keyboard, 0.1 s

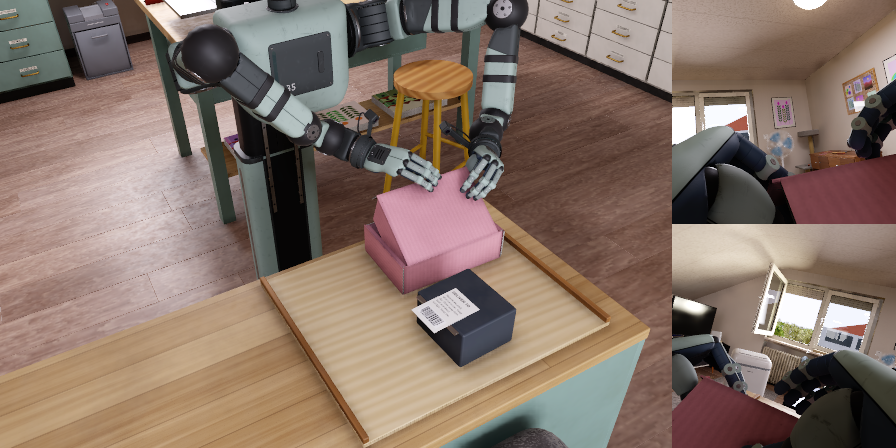R 136 648 985, 76 65 -2, 41 -50 -76, 49, tips 15 7 105, 18 68 105, 3 69 105, -11 69 102. L 209 667 967, -56 45 -70, -38 61 70, 2, tips 11 -23 104, 17 -36 103, 3 -40 106, -10 -43 101. Base. Camera 1683, -3 60 80, 100 5 0

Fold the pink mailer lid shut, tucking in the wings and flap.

R> d3 f7 s4 k1 z4 L> a1 f3 w3 k1 x2
